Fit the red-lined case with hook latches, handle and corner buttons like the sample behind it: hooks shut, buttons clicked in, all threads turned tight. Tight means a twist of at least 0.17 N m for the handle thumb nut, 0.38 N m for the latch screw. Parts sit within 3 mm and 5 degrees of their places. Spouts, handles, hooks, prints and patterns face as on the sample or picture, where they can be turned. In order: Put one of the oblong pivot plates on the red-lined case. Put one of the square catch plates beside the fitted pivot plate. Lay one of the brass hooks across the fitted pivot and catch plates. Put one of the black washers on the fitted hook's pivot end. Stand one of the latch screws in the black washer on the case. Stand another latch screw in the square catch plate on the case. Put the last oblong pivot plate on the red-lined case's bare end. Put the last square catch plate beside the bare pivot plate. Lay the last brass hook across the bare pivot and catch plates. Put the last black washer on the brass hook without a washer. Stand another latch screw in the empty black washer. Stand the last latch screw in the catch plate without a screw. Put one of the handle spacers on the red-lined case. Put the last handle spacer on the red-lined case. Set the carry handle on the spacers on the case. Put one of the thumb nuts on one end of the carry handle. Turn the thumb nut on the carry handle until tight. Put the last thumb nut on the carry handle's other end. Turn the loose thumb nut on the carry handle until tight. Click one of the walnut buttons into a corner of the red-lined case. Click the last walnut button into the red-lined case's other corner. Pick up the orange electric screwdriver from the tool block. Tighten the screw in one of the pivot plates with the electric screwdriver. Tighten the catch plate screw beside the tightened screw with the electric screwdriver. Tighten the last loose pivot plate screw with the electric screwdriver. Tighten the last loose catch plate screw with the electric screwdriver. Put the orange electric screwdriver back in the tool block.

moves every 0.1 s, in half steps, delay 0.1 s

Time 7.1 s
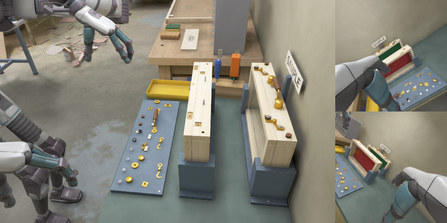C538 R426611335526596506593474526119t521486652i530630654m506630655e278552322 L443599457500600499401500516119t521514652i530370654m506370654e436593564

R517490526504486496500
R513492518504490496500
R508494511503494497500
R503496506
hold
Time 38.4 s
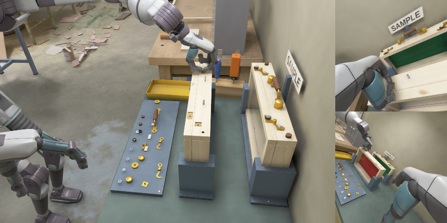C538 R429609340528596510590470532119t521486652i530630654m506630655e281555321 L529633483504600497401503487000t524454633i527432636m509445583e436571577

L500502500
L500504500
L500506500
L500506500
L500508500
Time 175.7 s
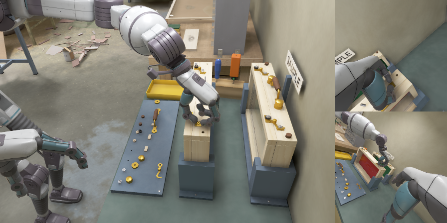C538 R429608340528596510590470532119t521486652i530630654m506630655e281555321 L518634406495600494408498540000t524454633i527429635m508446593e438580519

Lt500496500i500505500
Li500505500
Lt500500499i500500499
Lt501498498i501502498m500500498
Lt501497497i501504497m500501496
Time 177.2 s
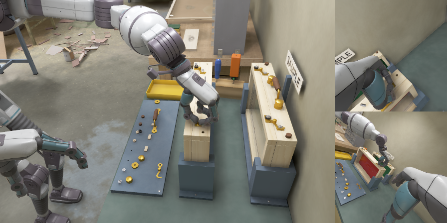C538 R429609340528596510590470532119t521486652i530630654m506630655e281555321 L518634406495600494408498540000t524453633i528432635m508446584e438580519

Lt500502500i500498500
Lt500504500i499495500m500500503
Lt500505500i499494500m500500505
Lt500503500m500500506
Lm500500503
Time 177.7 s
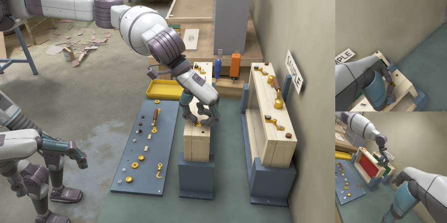C538 R429608340528596510590470532119t521486652i530630654m506630655e281555321 L518634406495600494408498540001t524458633i527426635m508447590e438580519

Lm500499502
Lm500499502
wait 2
Lt500498500i500502500
Lt500495500i500505500
hold
Lt500496500i501505500
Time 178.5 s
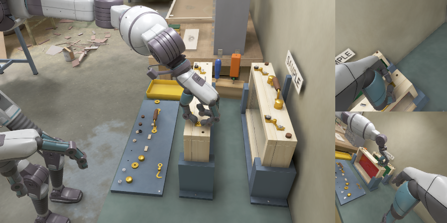C538 R429608340528596510590470532119t521486652i530630654m506630655e281555321 L518634406495600494408498540000t524454633i527429636m508446593e438580519

Lt500496500i501505500
Li501505500
Lt500501499i500501499
Lt500499498i500502498m500500498
Lt501496497i501504497m500501496
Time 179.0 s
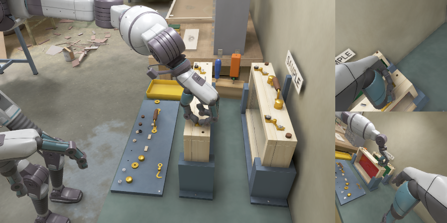C538 R429609340528596510590470532119t521486652i530630654m506630655e281555321 L518634406495600495408498540000t524454633i528432635m508446593e438580519

hold
Lt501495498m500500496
Lt500497499i500502499m500500496
Lm500500496
Lt500498499m500500496
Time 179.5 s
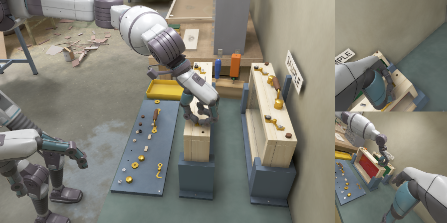C538 R429608340528596510590470532119t521486652i530630654m506630655e281555321 L518634406495600494408498540000t524453633i528432635m509446586e438580519

Lm500499497
Lm500499499
hold
L499500499
L500500497
L500500497
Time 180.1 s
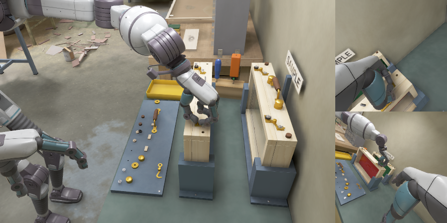C538 R429608340528596510590470532119t521486652i530630654m506630655e281555321 L517634405495600494408498540000t524453633i528432635m509445584e438580519

L499502499
hold
L500504500
L500504500
L500504500
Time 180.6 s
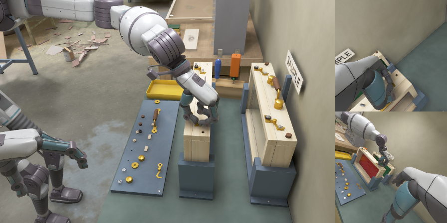C538 R429608340528596510590470532119t521486652i530630654m506630655e281555321 L517634405495600494408498540000t524453633i528432635m509445584e438580519

L499504499t501497499
hold
L500500500t501496498i500503498m500500499
Lm500500498
hold
Lm500500498
hold
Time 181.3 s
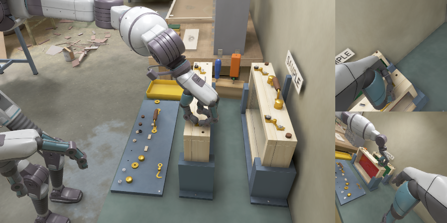C538 R429609340528596510590470532119t521486652i530630654m506630655e281555321 L517634405495600494408498540000t524453633i527432635m509445582e438580519

hold
L500500497t500498499i500502499
Lt500499500i500501500
Lt500501500i500499500m500500501
hold
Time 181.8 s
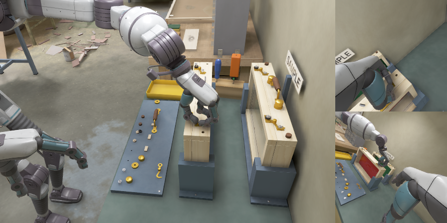C538 R429608340528596510590470532119t521486652i530630654m506630655e281555321 L517634405495600494408498540000t523454633i527432635m509445581e438580518

Lt500502500i500498500
Lt500504500i499495500m500501504
Li499494500m500500507
Lt501503500m500500508
Lm500500503
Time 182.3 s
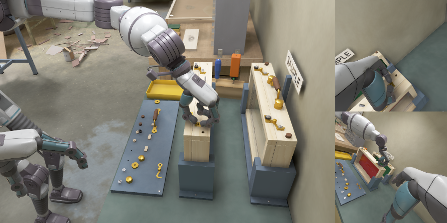C538 R429608340528596510590470532119t521486652i530630654m506630655e281555321 L517634405495600494408498540001t524458633i527426635m509446588e438580518

Lm500500503
Lm500500503
hold
Lm500500502
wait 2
L500492500t500503500i500497500
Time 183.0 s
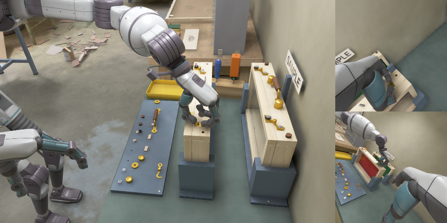C538 R429608340528596510590470532119t521486652i530630654m506630655e281555321 L517634405495600494408498540002t524459633i527425635m509446592e438580518

L500482500
L500468500
L496460501
L479452504
L456452510500498500500
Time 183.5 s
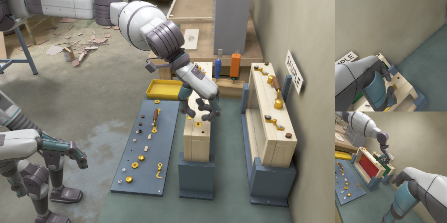C538 R430609340528596510590470532119t521486652i530630654m506630655e281555321 L516626405495600494408498540007t524461633i527422635m509446593e438577520

L428462515501496499500e511478548
L408476520503496500500e509482555
L398486522503496500500e507490552
L398496522503494500500e504498547
L399514520501494501500e502506537
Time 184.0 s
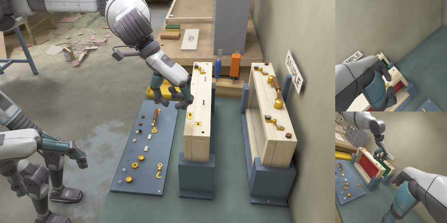C538 R429608340528595510590470532119t521486652i530630654m506630655e281555321 L492619410498600495407500536007t524461633i527422635m509446593e440573534

L406534519503494503500e501516530
L428562518504494501500e498530518
L452586517504492501500e497542511
L477600514503492500500e496548504
L496606510503494500500e493552499
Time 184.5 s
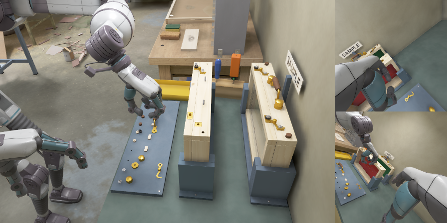C538 R429609340528596510590470532119t521486652i530630654m506630655e281555321 L475639415498600497404499529007t524461633i527422635m509446593e440582540

L506604506503496500500e490552496
L507604504501496499500e489552494
L510606504501494499500e489554491
L513606504501494499500e489554489
L518604502501496499500e487550484
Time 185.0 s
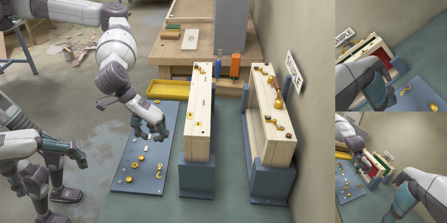C538 R429609340528596510590470532119t521486652i530630654m506630655e281555321 L478665416499600499403499525007t524461633i527422635m509446593e437596537

L523600497501496499500e485548479
L521592496500496497500e483544477
L514582497e485542481
L510558499500498497500e489530489
L504540501
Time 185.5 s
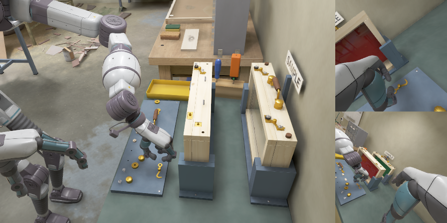C538 R430609340528596510590470532119t521486652i530630654m506630655e281555321 L483689416500600500402500522007t524461633i527422635m509446593e433607532

L501516499
hold
hold
hold
L497504491
L494510483
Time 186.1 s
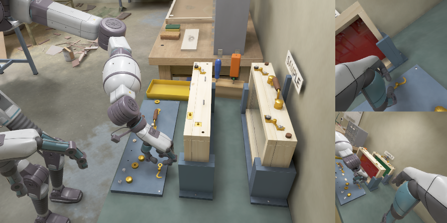C538 R429608340528596510590470532119t521486652i530630654m506630655e281555321 L483690415500600500402500522007t524461633i527422635m509446593e433609531

L493516479
L497518483
L500518492500500500500
L500514497
L500508500
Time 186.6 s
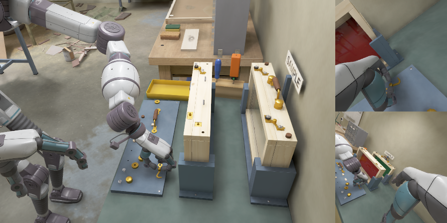C538 R429609340528596510590470532119t521486652i530630654m506630655e281555321 L482695412500600500402500522007t524461633i527422635m509446593e431612527

hold
hold
Lt500497500i500502500
Lt500494500i500505500
Lt500494500
Li501505500
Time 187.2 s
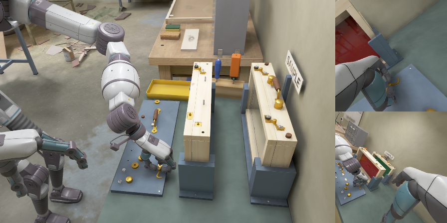C538 R429609340528596510590470532119t521486652i530630654m506630655e281555321 L482695412500600500402500522002t524458633i527425636m509446593e431612527

Lt500497500i501505500
Lt500502499i500501499
Lt500500498i500502498m500500499
Lt501497497i501503497m500501496
Lt501495498i501504498
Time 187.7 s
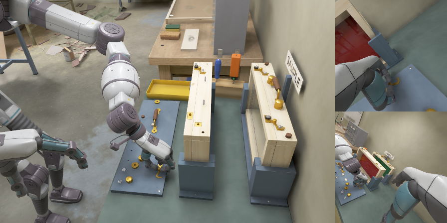C538 R429609340528596510590470532119t521486652i530630654m506630655e281555321 L482695412500600500402500522000t524457633i527428635m509446592e431612527

Li501504499m500500496
Lm500500496
Lt500496499m500500496
Li500505498m500500496
Lt500495499m500500496
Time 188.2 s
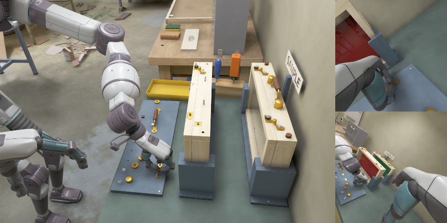C538 R429608340528596510590470532119t521486652i530630654m506630655e281555321 L482695412500600500402500522000t524456632i528429635m509446585e431612527

L500496500
L500490500t501495498m500500496
L500480500e507484504
L499470501e508478506
L496448501m500498499e511472509
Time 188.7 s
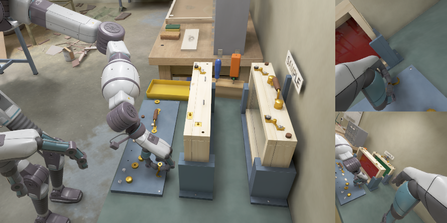C538 R430609340528596510590470532119t521486652i530630654m506630655e281555321 L482691412500600500402500522000t524455633i527429635m509446580e432609528

L490428501500496500500e514466511
L483414503501492501500e514462511
L477406505501490501500e515458510
L479398507500488500500e514454509
L484398507500488500500e513452504
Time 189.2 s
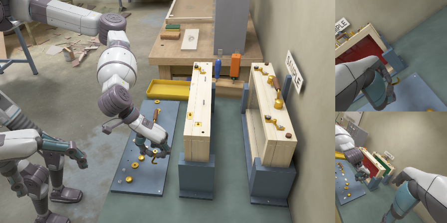C538 R429609340528596510590470532119t521486652i530630654m506630655e281555321 L477668413500600499401501515000t524455633i527429635m509444579e436599531

L490396504501488501500e513448499
L493398504501488501500e511450494
L496398504501488501500e510450493
L497394506501488501500e509446492
L504396504501486501500e507446487
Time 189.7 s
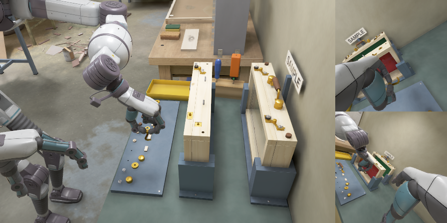C538 R430609340528595510590470532119t521486652i530630654m506630655e281555321 L475640414500600499400500504000t524455633i527429635m509444579e439586531

L517400503501486501500e506448483
L544418499501484501500e503454475
L571438492503482500500e499462465
L591468489501484499500e496474456
L599494487500486500500e492488455
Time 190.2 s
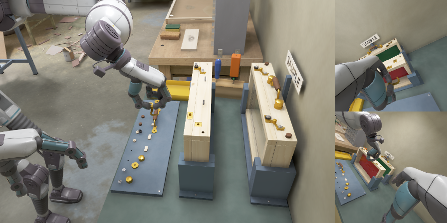C538 R429608340528596510590470532119t521486652i530630654m506630655e281555321 L486621414499600500400499491000t524455633i527429635m509444579e439575523

L602512487499486499500e491496450
L596522487500488497500e488502445
L579528489500492497500e488506453
L558526493500494497500
L533526496499496496500
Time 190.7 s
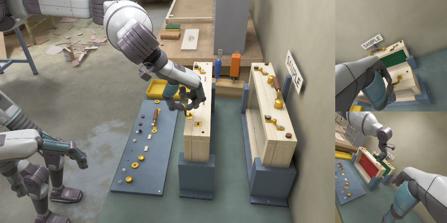C538 R430609340528596510590470532119t521486652i530630654m506630655e281555321 L511626411498600501402498480000t524455633i527429635m509444579e436575510

L514524497499498496500
L503518500
L500510500
L500506500
hold
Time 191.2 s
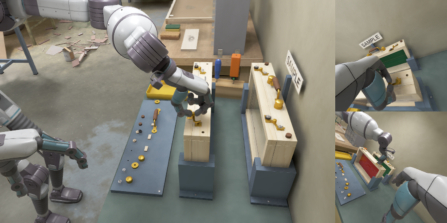C538 R430608340528596510590470532119t521486652i530630654m506630655e281555321 L513630411500600500402500479000t524455633i527429635m509444579e436577509

hold
hold
L500502500501502496500
L501504499504502490500
hold
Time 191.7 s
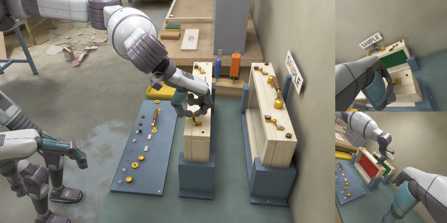C538 R430608340528596510590470532119t521486652i530630654m506630655e281555321 L514631411503600501402504480000t524455633i527429635m509444579e436577509

hold
hold
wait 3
L499502499
L499504499
hold
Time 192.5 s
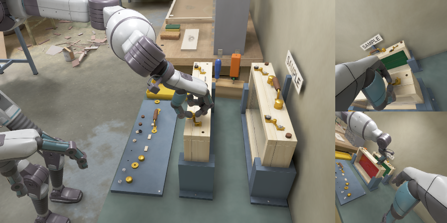C538 R429609340528596510590470532119t521486652i530630654m506630655e281555321 L513631410504600502402505480000t524455633i527429635m509444579e436578509

L500502500
L500502500
L500504500
L501506501500494500500
L503508503500482500500
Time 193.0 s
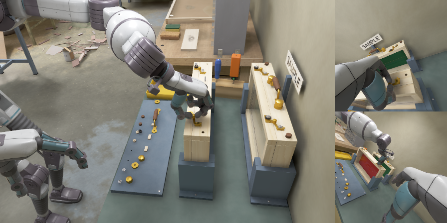C538 R429608340528596510590470532119t521486652i530630654m506630655e281555321 L514632410504600502402505479000t524455633i527429635m509444579e435578508

L503508500500480500500
L501508499
L501508501
L500508503
L501500501
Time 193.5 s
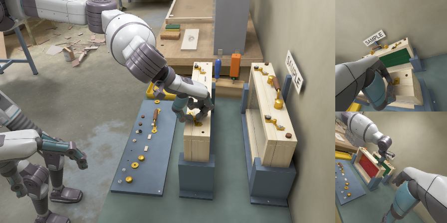C538 R429608340528595510590470532119t521486652i530630654m506630655e281555321 L514634411504600502405504469000t524455632i527429635m509444579e434579505

hold
L501498499t501496499i501506497
hold
hold
hold
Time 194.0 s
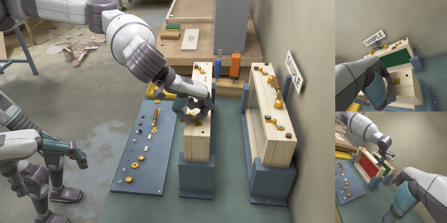C538 R430609340528596510590470532119t521486652i530630654m506630655e281555321 L514634411504600502405504469000t525455633i527429635m509444579e434579505

Lt500498500i500503499
Lt499500500i500501500
Lt500501500i500499500
hold
Lt501501499i500499499
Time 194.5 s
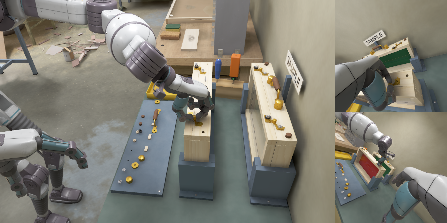C538 R429608340528596510590470532119t521486652i530630654m506630655e281555321 L514633411504600502405504470001t524457633i527428636m509444579e434579505

Lt500501500i500499500
Lt500504500i499496500
Lt500503500
Lt500502500m500501503
Li500499500m500501508
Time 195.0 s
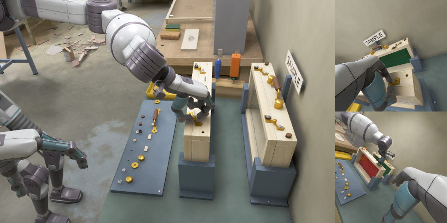C538 R429608340528596510590470532119t521486652i530630654m506630655e281555321 L514633411504600502405504470005t524460633i526424636m509444579e434579505

Lm500502509
Lm500501509
Lm500500506
Lm500499504
hold
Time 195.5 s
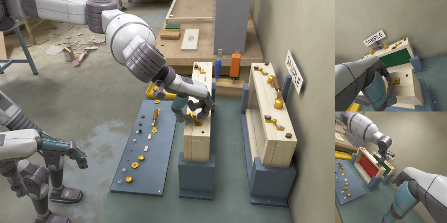C538 R429608340528596510590470532119t521486652i530630654m506630655e281555321 L514633411504600502405504470005t524460633i526423636m509446591e434579505

L500496500t500501501i500498500
L500488500
L500476500t500501500
L500464500
L489456506499504501500
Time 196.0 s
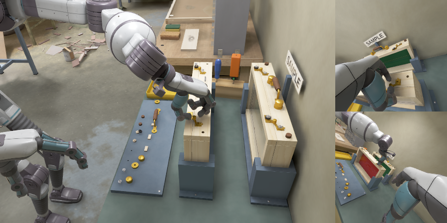C538 R430609340528596510590470532119t521486652i530630654m506630655e281555321 L514629411504600502405505470007t524461633i526421636m509445592e434577505

L470452515497510503500
L449458528494516506500e522488579
L428472538491524508500e525498605
L413484546490530510500e520512618
L406492547489532511500e513522616
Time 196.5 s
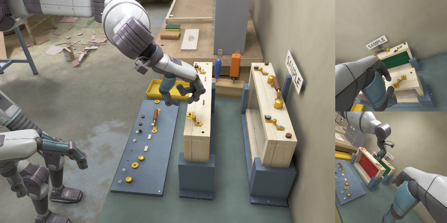C538 R429609340528595511590470532119t521486652i530630654m506630655e281555321 L501620416501600497401500484007t524461633i526421636m509445592e440576527

L406492544487532513500e506522609
L406500544489532514500e501526600
L410500546489532514500e496528596
L418506547489532514500e491530593
L429518550489532514500e486536592
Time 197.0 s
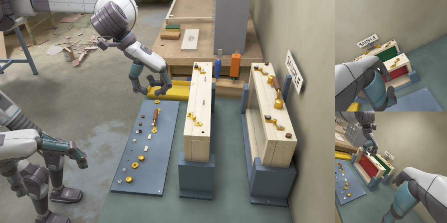C538 R429609340528595511590470532119t521486652i530630654m506630655e281555321 L474619429489599487402491516007t524461633i526421636m509445592e439582554

L443526553489534511500e481538592
L457544556490534513500e475546592
L473556558489534514500e471548590
L488570559489532514500e465552587
L501580561487532513500e460554582
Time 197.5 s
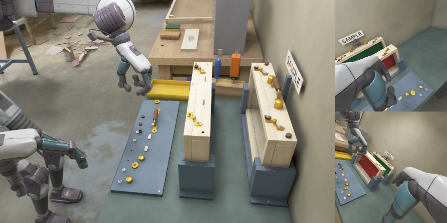C538 R429609340528595511590470532119t521486652i530630654m506630655e281555321 L463631444475595483412485546007t524461633i526421636m509445592e432594577

L511584562487532513500e458550575
L512590564487532513500e460548565
L512590561487532510500
L512588558487532510500
L512590555489530511500
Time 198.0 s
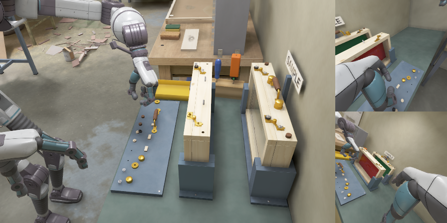C538 R429608340528595510590470532119t521486652i530630654m506630655e281555321 L465653460461591482432485572007t524461633i526421636m509445592e422607593

L511592551489530511500
L508596537487532510500
L505600523487532510500e487552476
L504598510491528508500e493548465
L503588503494520506500e493542462
